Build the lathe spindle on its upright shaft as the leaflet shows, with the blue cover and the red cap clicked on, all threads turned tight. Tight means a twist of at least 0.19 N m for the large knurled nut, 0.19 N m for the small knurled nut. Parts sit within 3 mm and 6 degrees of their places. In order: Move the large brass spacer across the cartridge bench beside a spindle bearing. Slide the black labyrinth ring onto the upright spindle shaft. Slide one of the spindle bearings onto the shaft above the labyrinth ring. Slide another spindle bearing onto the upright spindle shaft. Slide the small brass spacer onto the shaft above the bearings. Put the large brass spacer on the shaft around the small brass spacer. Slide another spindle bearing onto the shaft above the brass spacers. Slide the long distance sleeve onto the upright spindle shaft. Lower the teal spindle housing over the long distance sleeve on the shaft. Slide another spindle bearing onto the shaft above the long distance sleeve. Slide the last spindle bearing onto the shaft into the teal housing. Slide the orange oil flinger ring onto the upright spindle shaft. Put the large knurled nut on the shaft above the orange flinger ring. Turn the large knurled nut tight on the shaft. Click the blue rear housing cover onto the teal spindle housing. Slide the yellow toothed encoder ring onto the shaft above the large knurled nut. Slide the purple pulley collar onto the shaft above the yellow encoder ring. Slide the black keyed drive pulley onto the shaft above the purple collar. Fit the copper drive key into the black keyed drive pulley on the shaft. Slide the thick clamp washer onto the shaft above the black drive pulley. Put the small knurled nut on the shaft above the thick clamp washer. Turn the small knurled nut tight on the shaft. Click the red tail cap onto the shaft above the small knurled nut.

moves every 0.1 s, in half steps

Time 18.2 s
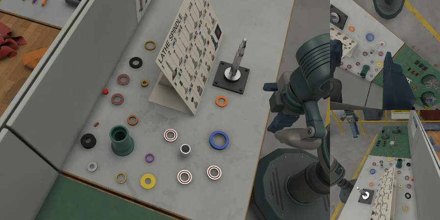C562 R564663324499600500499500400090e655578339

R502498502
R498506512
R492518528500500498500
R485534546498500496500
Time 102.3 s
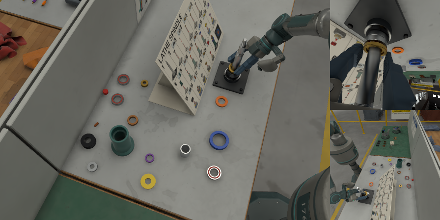C562 R572756430440575472534492406053e622645378

R501506496
hold
hold
hold
R503496495
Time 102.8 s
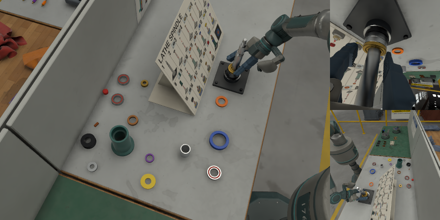C562 R572758430441575472534492406064e622646378

R504496493
hold
hold
hold
R514480503
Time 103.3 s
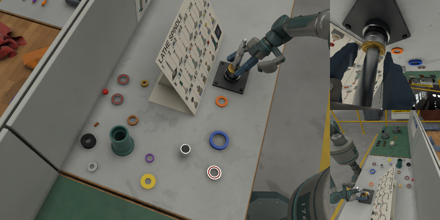C562 R573758429441575472534492406064e622645378

R529460509
R551448512505492497500
R568450509509482496500
R581468501513468491500
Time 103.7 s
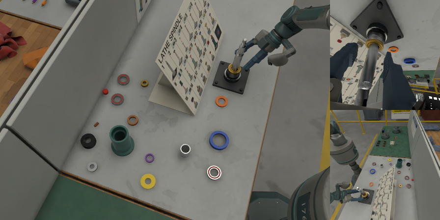C562 R582748432444577471539494408064e627638378

R588488490515454486500
R577498479515448485500
R562502469514446485500
R545504459510446483500
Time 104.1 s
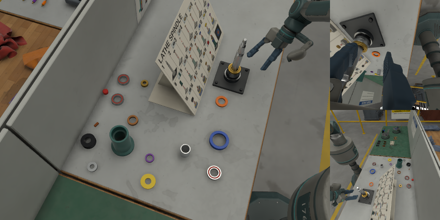C562 R599748428464586463569498428064e629634377

R530504452508446483500
R517502444506446483500
R506500440503444485500
R498500437502444485500
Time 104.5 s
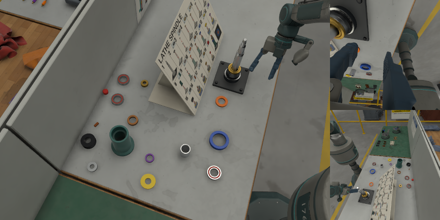C562 R603749417490590458591492460064e621627374

R493500438502446486500
R490500439501446487500
R488500441500444487500
R485500442499444486500
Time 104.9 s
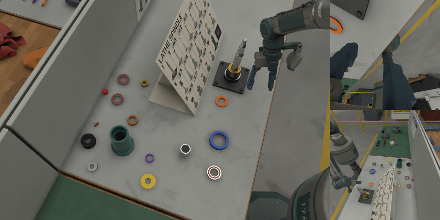C562 R601749406513591460598483495064e609621369

R485500443500446486500
R482502447500446488500
R479504451501446490500
R477506452499446490500
